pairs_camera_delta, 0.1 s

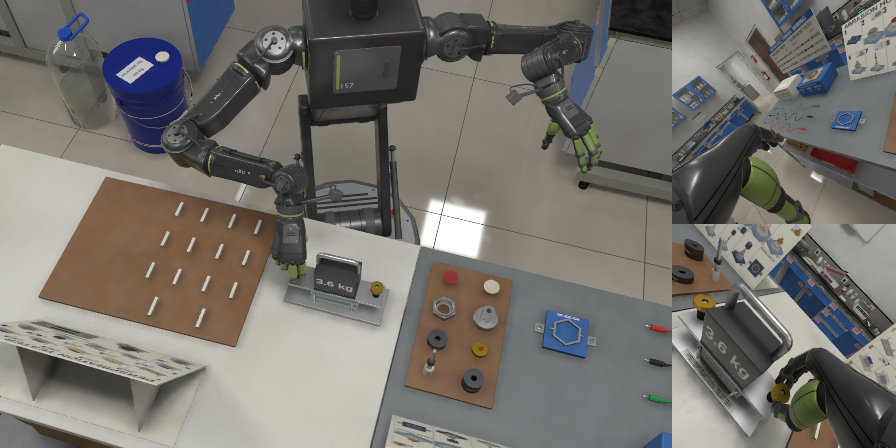R -88 100 1631, -2 55 83, 1 83 -55, 21, tips 14 29 124, 24 64 125, 6 65 125, -9 40 60, -21 40 55. L 529 -157 1611, 14 71 69, -60 -49 63, 96, tips 15 12 123, 21 -106 124, 4 -106 125, -13 -107 122, -28 -104 102. Base. Camera 1510, 2 -56 -83

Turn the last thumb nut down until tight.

R: position x=+1 y=+0 z=+0 rotation rx=-0.3 ry=+4.8 rz=+7.1 grip=-15 thumb thumb_x=+5 thumb_y=+34 thumb_z=-15 index index_x=-3 index_y=-18 index_z=-7 middle middle_x=+0 middle_y=-16 middle_z=-7 ring ring_x=+0 ring_y=+0 ring_z=-3 little little_x=+0 little_y=+0 little_z=-1 | L: position x=+0 y=+0 z=+0 | base forward=+0 left=+0 turn_left=+0.0
